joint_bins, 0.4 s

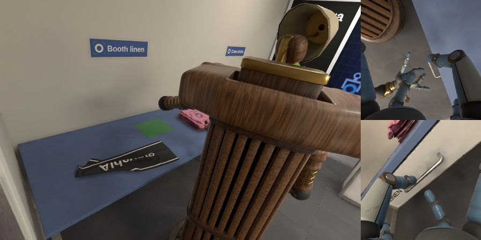R joints 63 21 -105 72 127 -34 65, 607 95 721, 38 91 -18, -7 -16 -98, 33, tips 0 -26 179, 146 0 157, 0 26 179, -146 0 158. L joints 65 65 -103 133 62 -98 -22, 470 220 939, 0 0 -100, 1 100 0, 46, tips 0 33 179, 146 0 157, 0 -33 178, -146 0 157. Torso joints 406. Base. Camera -805 69 1703, 83 30 -47, 40 -90 14

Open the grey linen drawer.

83 122 167 108 138 129 116 43 128 128 128 128 128 128 128 128 128 128 128 128 128 128 128 128 128 128 128 61 128 128 128 128 128 128 128 128 128 128 128 128 128 128 128 128
